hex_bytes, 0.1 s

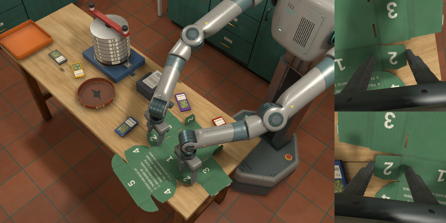R -28 1381 873, -6 100 8, 59 10 -80, 71. L 123 1381 671, 6 100 -8, 59 -10 -80, 71. Base. Camera 1420, 2 80 59, 100 -2 0

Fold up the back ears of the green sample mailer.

8017DA84D7B37E77F573F7F882B84584A7F4803732800800800
